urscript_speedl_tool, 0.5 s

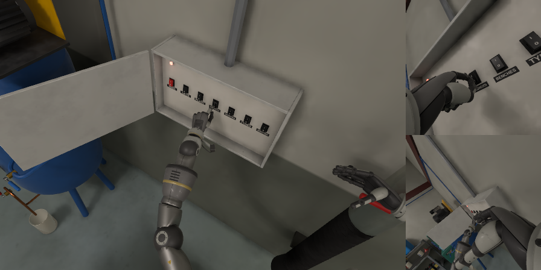R 400 512 284, -99 16 -2, -2 -1 100, 81, tips 13 -10 103, 18 89 104, 3 90 105, -11 90 102, -24 88 86. L 97 752 714, 39 54 74, 0 81 -59, 0, tips 28 -65 79, 24 -85 104, 4 -34 54, -9 -32 49, -19 -32 46. Camera 2014, 7 77 63, 100 -9 0

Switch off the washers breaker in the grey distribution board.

speedl(in_tool([0.000, 0.000, 0.000, 0.00, 0.00, 0.00]), a=5) # right
rq_move(0) # right
set_thumb([0.000, 0.000, 0.000]) # right
set_index([0.000, 0.000, 0.000]) # right
set_middle([0.000, 0.000, 0.000]) # right
set_ring([0.000, 0.000, 0.000]) # right
set_little([0.000, 0.000, 0.000]) # right
speedl(in_tool([0.000, -0.001, 0.004, 0.00, -0.01, 0.00]), a=5) # left
rq_move(255) # left
set_thumb([0.000, 0.000, 0.000]) # left
set_index([0.000, -0.009, -0.003]) # left
set_middle([0.000, 0.000, 0.000]) # left
set_ring([0.000, 0.000, 0.000]) # left
set_little([0.000, 0.000, 0.000]) # left
